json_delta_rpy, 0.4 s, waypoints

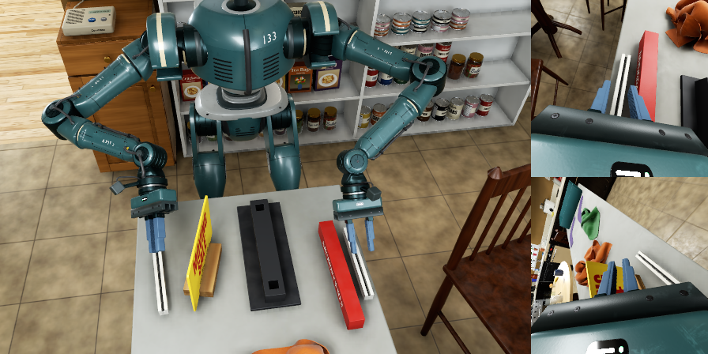R 571 -260 148, 85 0 -52, -36 -72 -59, 12. L 583 219 67, 70 2 -71, 1 -100 -2, 32. Base. Camera 1253 -115 1045, -69 10 -72, 15 99 0

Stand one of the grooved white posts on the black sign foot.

{"right": {"position": {"x": -37.6, "y": -17.3, "z": -55.5}, "rotation": {"roll": -27.0, "pitch": 2.5, "yaw": 19.7}, "grip": 0.48}, "left": {"position": {"x": -0.1, "y": 0.1, "z": 0.1}, "rotation": {"roll": 0.0, "pitch": 0.1, "yaw": 0.0}}}
